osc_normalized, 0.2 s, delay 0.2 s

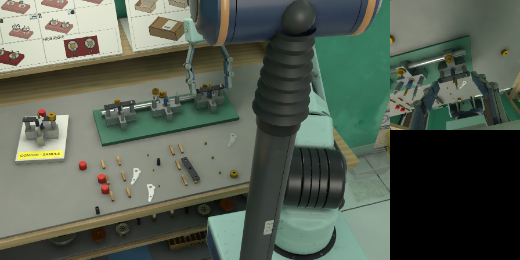R 562 30 95, -47 -3 -88, 7 -100 -1, 88. Camera -565 379 979, 72 -20 -66, -24 -97 2

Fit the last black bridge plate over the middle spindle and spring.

[-0.024, 0.014, 0.137, -0.001, -0.013, -0.042, -0.33]
